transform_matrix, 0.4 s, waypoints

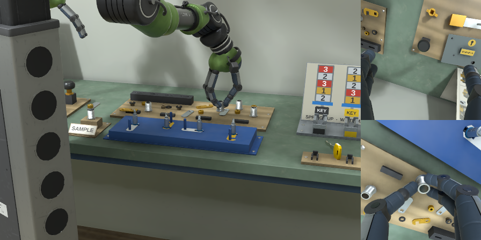R 406 -191 69, -6 4 -100, -86 51 7, 9, tips 0 -12 145, 12 13 146, -12 15 147. L 244 297 215, 8 -12 -99, -57 81 -15, 126, tips 0 75 145, 12 -74 147, -12 -74 147. Base. Camera -737 -1037 552, 70 62 -35, 65 -76 -1
right matrix: -0.509 -0.859 -0.060 0.406 -0.861 0.507 0.036 -0.191 -0.001 0.070 -0.998 0.069; gripper: 0.009; thumb: 0.000 -0.012 0.145; index: 0.012 0.013 0.146; middle: -0.012 0.015 0.147
left matrix: -0.821 -0.566 0.082 0.244 -0.572 0.812 -0.120 0.297 0.002 -0.146 -0.989 0.215; gripper: 0.126; thumb: 0.000 0.075 0.145; index: 0.012 -0.074 0.147; middle: -0.012 -0.074 0.147
base: 0.000 0.000 0.000

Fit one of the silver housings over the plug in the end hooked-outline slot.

right matrix: -0.508 -0.858 -0.070 0.338 -0.861 0.507 0.041 -0.281 0.001 0.081 -0.997 0.104; gripper: 0.000; thumb: 0.000 -0.003 0.142; index: 0.012 0.007 0.144; middle: -0.012 0.007 0.145
left matrix: -0.821 -0.566 0.082 0.243 -0.572 0.812 -0.120 0.296 0.001 -0.145 -0.989 0.216
